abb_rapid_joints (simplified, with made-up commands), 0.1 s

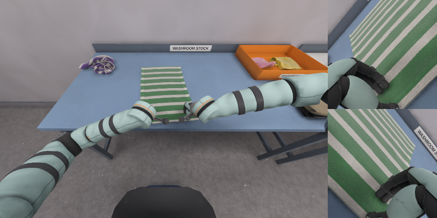R joints 101 58 -102 123 62 -74 121, 499 -117 818, 0 0 -100, 100 10 0, 26, tips 13 20 105, 18 59 106, 4 59 105. L joints 56 31 -49 120 69 -135 124, 480 65 819, 0 0 -100, -100 -10 0, 26, tips 13 -20 104, 18 -58 105, 3 -59 106. Torso joints 172. Base. Head 0 40. Camera 191 0 1279, 60 0 -80, 0 -100 0
T_ROB_R: MoveAbsJ [100.6,57.9,-102.4,122.9,61.5,-74.4,121.5], v10, fine, tool0;
T_ROB_R: g_MoveTo 26.1;
T_ROB_R: Set_thumb [12.7,20.1,104.5];
T_ROB_R: Set_index [17.8,58.6,105.5];
T_ROB_R: Set_middle [3.5,58.9,105.3];
T_ROB_L: MoveAbsJ [55.8,31.2,-48.9,120.2,69.4,-134.8,124.3], v10, fine, tool0;
T_ROB_L: g_MoveTo 26.3;
T_ROB_L: Set_thumb [12.9,-19.9,104.4];
T_ROB_L: Set_index [17.9,-58.4,105.3];
T_ROB_L: Set_middle [3.0,-59.1,105.7];
Set_torso [171.9];
Set_base [0.0,0.0,0.0];
Set_head [0.0,40.2];

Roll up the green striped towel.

T_ROB_R: MoveAbsJ [99.7,57.6,-102.4,122.6,60.5,-74.3,121.7], v40, fine, tool0;
T_ROB_R: Set_thumb [12.9,19.7,104.6];
T_ROB_R: Set_index [17.8,58.3,105.2];
T_ROB_R: Set_middle [3.5,58.2,105.3];
T_ROB_L: MoveAbsJ [55.4,31.3,-49.3,119.8,67.9,-133.2,123.4], v40, fine, tool0;
T_ROB_L: g_MoveTo 26.5;
T_ROB_L: Set_thumb [12.7,-19.6,104.9];
T_ROB_L: Set_index [18.2,-58.4,105.6];
T_ROB_L: Set_middle [3.0,-59.3,105.8];
Set_head [-0.1,40.2];
